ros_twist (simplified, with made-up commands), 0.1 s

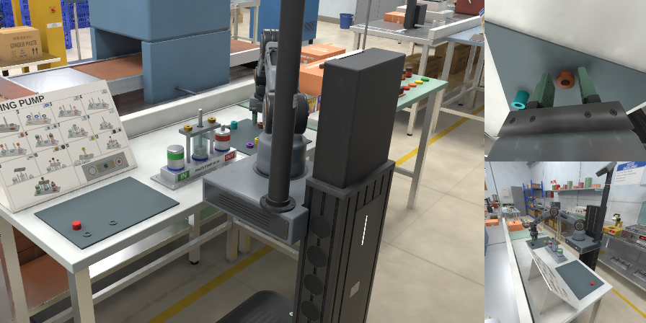R 465 -410 25, 0 1 -100, -88 -47 0, 42. Base. Camera -704 1056 730, 59 -69 -43, -75 -66 4

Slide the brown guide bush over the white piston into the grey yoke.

twist: {linear: {x: 0.000, y: 0.000, z: 0.000}, angular: {x: 0.00, y: 0.00, z: 0.00}}
gripper: {position: 0.018}
cmd_vel: {linear: {x: 0.000, y: 0.000}, angular: {z: 0.00}}
